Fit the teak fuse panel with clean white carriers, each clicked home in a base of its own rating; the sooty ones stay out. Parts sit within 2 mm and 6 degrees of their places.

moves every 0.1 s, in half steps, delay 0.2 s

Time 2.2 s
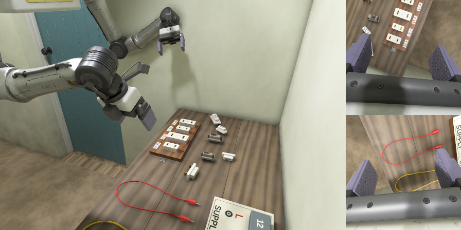C528 R475572376532589533585489448094e382543382 L498550498504571429403521515094e427556553

hold
R492498513495492495500 L499506480503502494500
R482494533488478490500 L499514449511506484500
R469494551482466485500 L495524420517508474500
R463490563477458482500 L497528402522510469500
R460490568475454481500 L496532396524512468500
R459488572473452481500 L496532392524514468500
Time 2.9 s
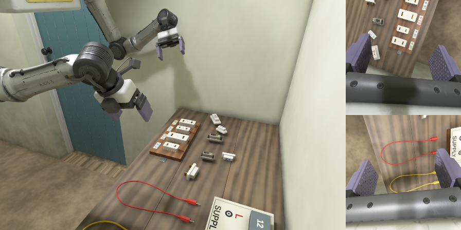C528 R469570386534589529592475469094e374546383 L497555483512577437409534523094e427556547

R459488572473450481500 L496530392524514468500
R457490572473450481500 L495530389526514468500
R457490572472450483500 L496530394527512470500
R459488572472452485500 L497528400525512472500
R459488572470452485500 L498524416522512475500
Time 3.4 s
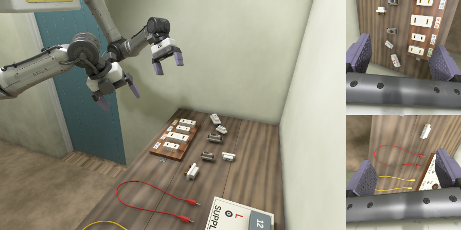C528 R458567404537590522589458519094e363547382 L496563455528584453425550543094e431555532

R460488570470452485500 L497518435517510483500
R459490572470450487500 L497512459512506490500
R459490572470452487500 L499504484
R459488574469452489500
R459488574469452489500
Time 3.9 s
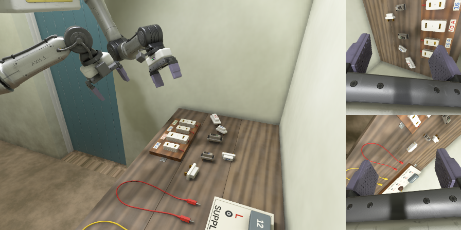C528 R449564421541590515568459561094e360547380 L495567441537585462436553555094e433553522

R462488569471454491500
R462490565473456491500
R468492555475462494500e524500504
R476492543481470495500
R485494526489482496500
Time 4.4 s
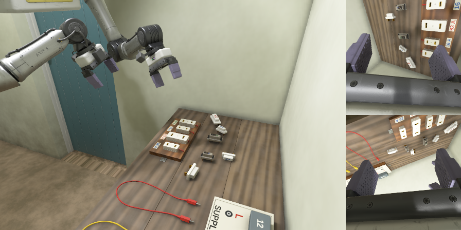C528 R439562439544589509532475591094e362547381 L495567441537585462436553555094e433553522

R494498511
hold
hold
R500500500
B504500500
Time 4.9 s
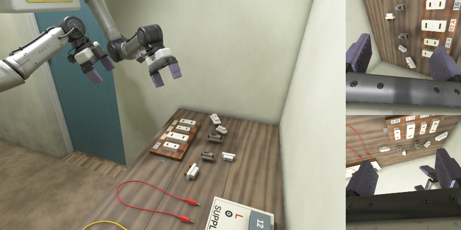C528 R436561444545589507522482596094e365548382 L495567441537585462436553555094e433553522

B513500500
B527500500
L507498497 B541500500
B552500500
B560500500
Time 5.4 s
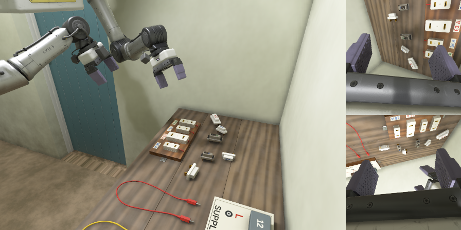C528 R444561440545589507522481596094e374548378 L504567437537585462435553555094e442553518

B564501500
B566501500
B564500500
B559500500
B551500500
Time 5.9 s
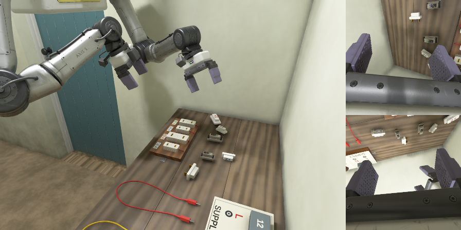C528 R472561429545589507522481596094e398548369 L532567426537585462436553555094e467553509

B541500500
B529500500
B515500500
B504500506
B499500520
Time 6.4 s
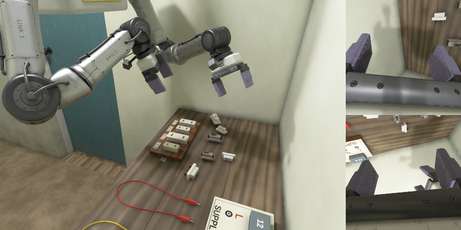C528 R493561420545589507522481596094e421548359 L553567417537585462436553555094e489553499

B499500538
B500500553
B501500562
B501500562
B500500555
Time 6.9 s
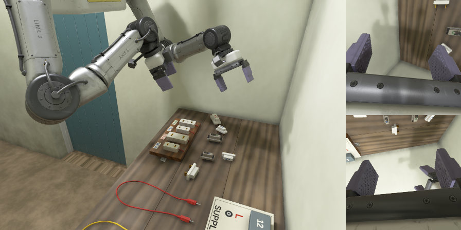C528 R498561429544589512510481598094e432548360 L557567433541585467429553547094e487553505

B500500540
B500500521
hold
hold
hold
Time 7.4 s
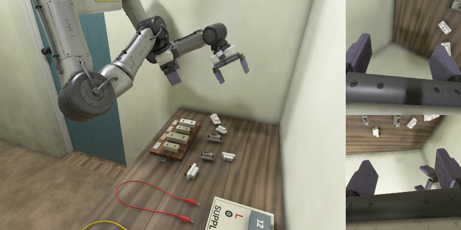C528 R502561441542589519496481598094e450548363 L560567454545585473423553537094e479553516

hold
hold
R500504500 L500504500
R500514500e500514500 L500514500e500514500
R500526500e500528500 L500526500e500528500
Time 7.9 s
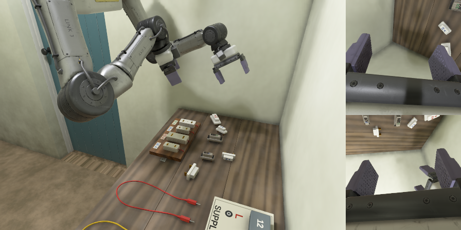C528 R502561441542589518496481598094e450548363 L560567453545585473423553537094e479553515

R500538500e502540501 L500538500e500540500
R500546500e498542499 L500546500e498544499
R500554500e496544498 L500554500e497546501
R498552499e496544498 L498552499e497546501
R500546500e498544499 L500546500e499544502
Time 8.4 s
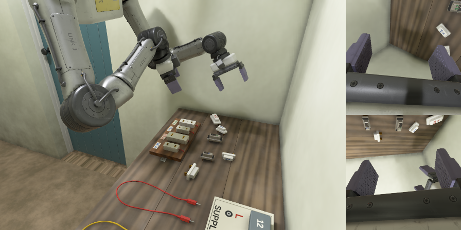C528 R502571441542589519496481598094e449557363 L560577453545585473423553537094e479562515

R500544500e499544502 L500544500e500544500
R500544500e499544502 L500544500e500544500
R500544500e500544500 L500544500e500544500
R500540500e502544501 L500540500e500544500
R500540500e502544501 L500540500e500544500
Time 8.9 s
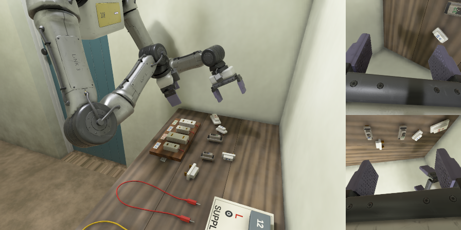C528 R502583441542589518496481598094e449568363 L560590453545585473423553537094e479574516

R500544500e500544500 L500544500e500544500
R500546500e500544500 L500546500e500544500
R500544500e500544500 L500544500e500544500
R500542500e500544500 L500542500e500544500
R500542500e500544500 L500540500e500544500
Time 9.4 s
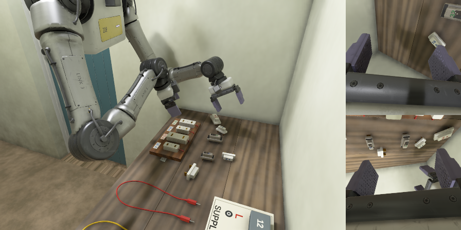C528 R502594441542589518496481598094e449578363 L560600453545585473423553537094e479583516

R500542500e502544501 L500542500e500544500
R500538500e504544502 L500538500e503544499
R500526500e506538501 L500528500e504538500
R500514500e504522500 Le504520500
L502504501
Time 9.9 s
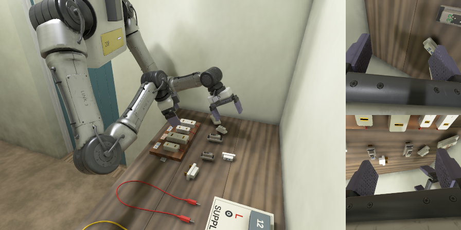C528 R502605441542589518496481598094e449591363 L560610453545585473423553537094e479596515

hold
hold
hold
R500500500 L498502495499500502478
L495510467494500517500
L490518436490502535500
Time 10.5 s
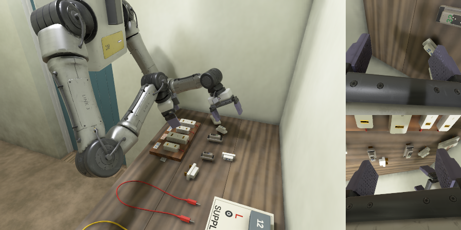C528 R502605441542589518496481598094e450592363 L560611453545585473423553537094e480597516

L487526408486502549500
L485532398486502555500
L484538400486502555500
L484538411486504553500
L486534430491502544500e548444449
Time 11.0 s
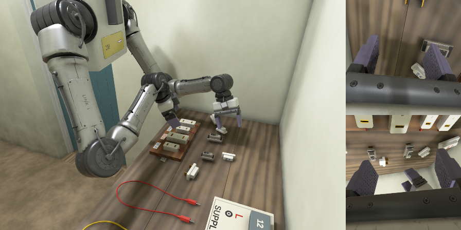C528 R502605441542589518496481598094e450592363 L557617434512592464409525534072e487588495

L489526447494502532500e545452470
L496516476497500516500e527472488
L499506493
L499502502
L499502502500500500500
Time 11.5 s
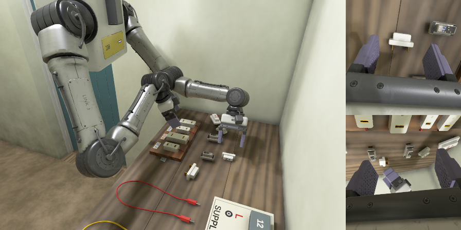C528 R502605441542589518496481598094e450592363 L555624420484589458406500535072e496578487

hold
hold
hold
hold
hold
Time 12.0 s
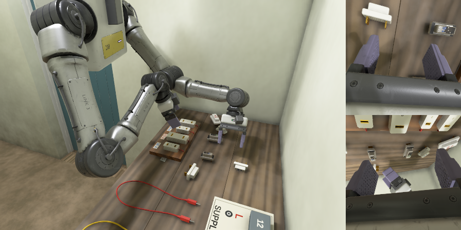C528 R502605441542589518496481598094e450592363 L555624420484589458406500535072e496578487

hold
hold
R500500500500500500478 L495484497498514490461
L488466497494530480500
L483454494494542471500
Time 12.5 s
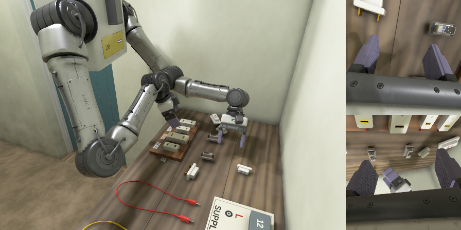C528 R502605441542589518496481598094e450592363 L555624420484589458406500534072e496578487

L481448493493546468500
L479444493494550466500
L479444493494550466500
L479444493496550465500
L481444493498550466500
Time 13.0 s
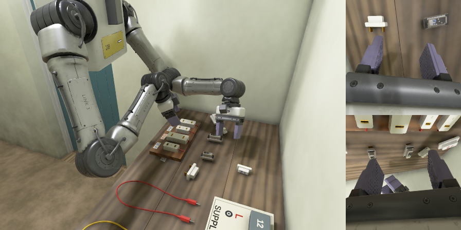C528 R502605441542589519496481598072e450592363 L550612419492590457427524564056e493582492

L479444493498550466500
L481444493498550466500
L479444493500550467500
L479444493501550465500
L481444493501550465500
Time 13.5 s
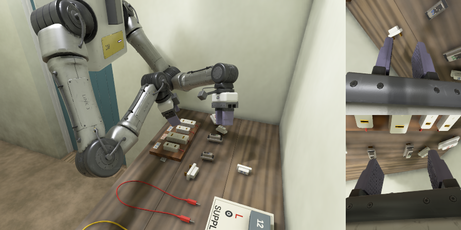C528 R502605441542589519496481598072e450592363 L545596417502590456478543588033e497582497

L481444493503550466500e531478519
L481442493505550465500
L479442493505550465500
L479444493505550465500
L479444493507550466500
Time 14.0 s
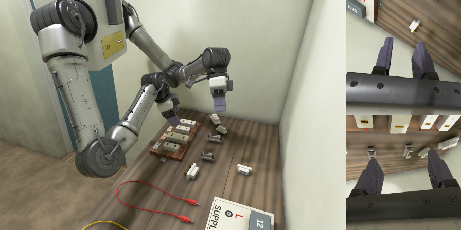C528 R502605441542589519496481598072e450592363 L539581415511589456532539586033e504576501

L479442493508550464500
L481442493510548465500
L481446493509546467500
L483452494509542471500
L485460495509534476500
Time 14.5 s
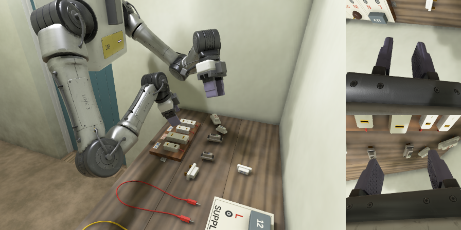C528 R502605441542589518496481598072e450592363 L534568413519588455572519567033e511569503

L489470495507526481500
L495484497502514490500
L498494499
hold
hold
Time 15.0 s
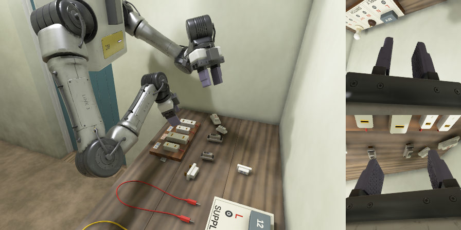C528 R502605441542589518496481598072e450592363 L531559412524586455589499545033e516562503

L500500500500500500500
R504504500500502500500
R512510497500508504500e506500501
R522518495503516508500e515496500
R536528493506524511500e524492500
R548536487506532516500e530490501
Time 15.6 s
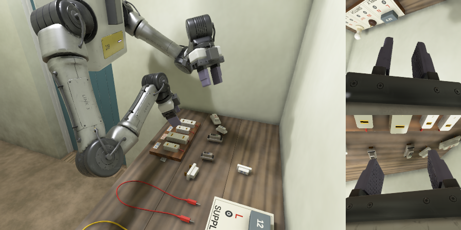C528 R503606440541589518499481598072e450592363 L531559412523586455589499545033e516562503

R559542481509542519500e537486502
R569544475510550522500e543482502
R577548467511558525500e547478502
R585544460511566525500e551476504
R587540454511572523500e553472505
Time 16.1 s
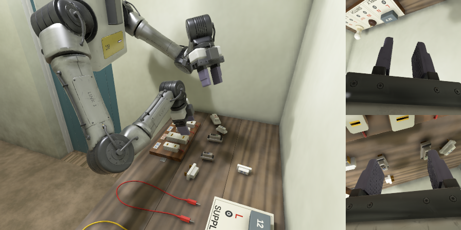C528 R516615437532594512533477592072e458589363 L531559412524586455589499545033e516562503

R590534449512578521500e554470503
R590528444512582521500e554466503
R589518442513582519500e551464504
R584510442514580517500e548464505
R577504443515578516500e545466503
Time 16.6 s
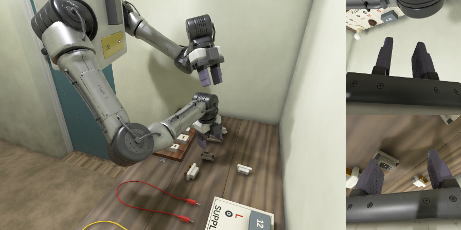C528 R539626424517598506586482549072e472581365 L531559412524586455589499545033e516562503

R570500444513576515500e540466503
R563494450510570511500e536468503 L500500500
R553492456509560509500e530472503
R541492464508548506500e523476502
R530494472506536505500e517480501
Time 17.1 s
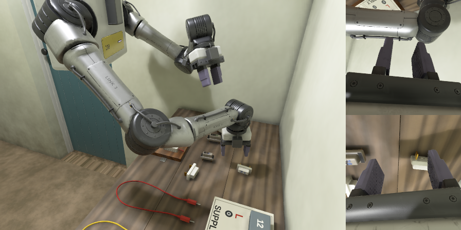C528 R558627410508599509598494481072e484572366 L531559412524586455589499545033e516562503

R520496481505524504500e513488501
R510498492504512502500e506496501
hold
hold
hold
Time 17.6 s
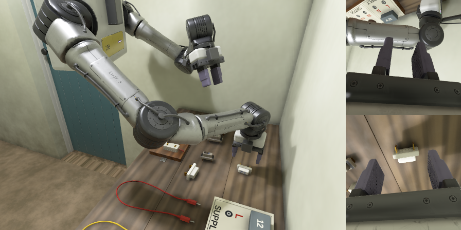C528 R565625403506599513588500453072e488568366 L531559412524586455589499545033e516562503

hold
R499518497498500499500
R499538497
R499554497
R499554497
R500548496
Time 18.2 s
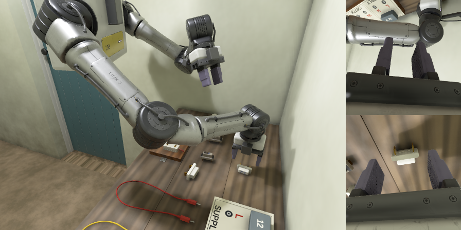C528 R565630403507599512588500453072e487570369 L531559412523586455589499545033e516562503

R499536497500498500460
R500520500500498500460
R500508500500500500460
R500502500
hold
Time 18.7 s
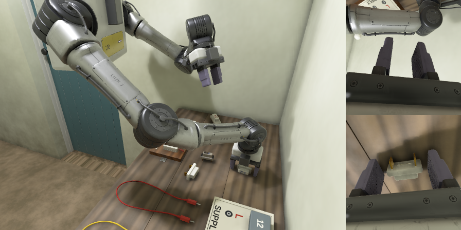C528 R565639402506599512588500453072e487572372 L531559412523586455589499545033e516562503

R500500500500500500460
R500500500500500500460
R500500500500500500490
R500500500500500500490
R500500500500500500490
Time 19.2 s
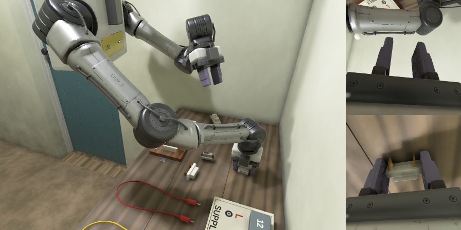C528 R565640402507599512588500453051e487572372 L531559412523586455589499545033e516562503

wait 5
R500476500501494498500 L497496497505514489500
R500448500502484496500 L492492494508528477500
R496422498503470493500e493476453 L490490493512540470500
R487416499505458489500e488472444 L488490492515544467500
R479424497506448487500 L488488492516548465500
R475438497505442485500 L486488491517548464500
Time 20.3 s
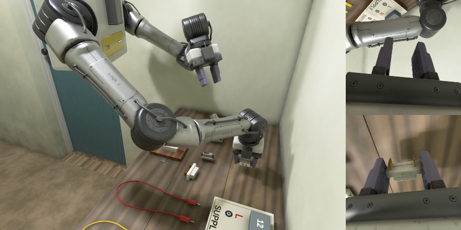C528 R564626402509598515596496471051e486568363 L529557411529585455595479521033e519556504

R474450499503442484500 L487488494519546465500
R472458498502442481500 L485488493519546463500
R473462496503442479500 L486488491519546463500
R471462496501442478500 L486488491521546464500
R470462497499444478500 L488486492523546464500
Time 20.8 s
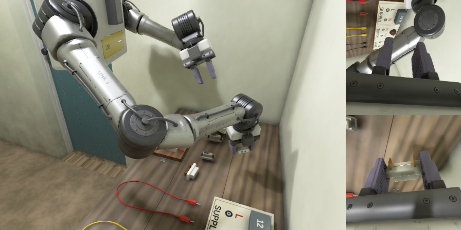C528 R558614402514596523597482517051e481565353 L526554409537581455585451480033e524548504

R470462497499444478500e475478458 L488486492523546464500
R472464498499444478500e476476460 L486488491523544464500
R473462496498444475500 L486488491525544465500
R473462496497444474500 L487486494526542463500
R471462496497446472500 L487488494528542464500
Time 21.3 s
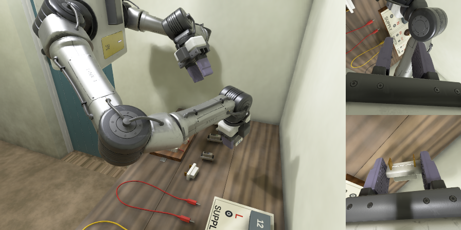C528 R550603401520592532567463564051e472559341 L522551407545577455545437437033e528534503

R470462497497446472500 L486488491528542464500
R470462497497446472500 L486488491528542464500
R472464498497446472500 L488488492527538466500
R472464498500446471500 L489488495526534468500
R470466497501446470500 L490490493522528475500
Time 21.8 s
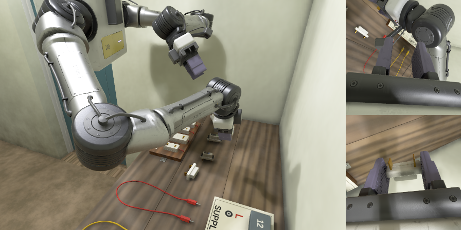C528 R542593400525588541518454587051e465554333 L519548405553572455497449414033e529520500

R470466497503448469500 L491494496517520482500
R470466497503448469500 L496496498509512491500
R470464497503448466500
R470466497503450464500 L502500501500500500500
R470466497503450464500 L500500500
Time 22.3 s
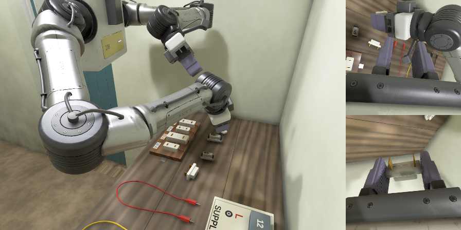C528 R535585400527580553469455584051e458550327 L517546404556570455476462411033e529514497

R470466497504452462500
R470466499505454460500
R470466497504456458500
R470466497505456456500
R470466497503458455500
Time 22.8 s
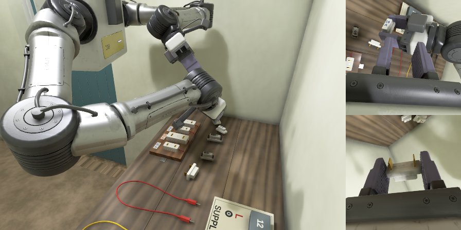C528 R527576399526569567425471559051e449546322 L517546404556570455476462411033e529513498

R470466497503460455500
R472466498503464455500e469480486
R475470497505466456500
R479476497503474464500
R484482497504482473500
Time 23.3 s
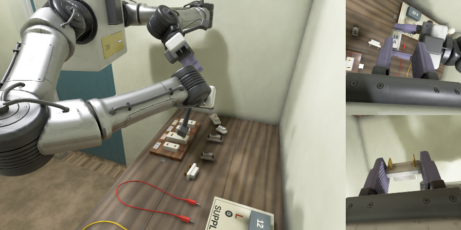C528 R519567399526555579404509525051e439541318 L517546404556570455477461411033e529514498

R491490500502490486500
hold
hold
hold
L502516492
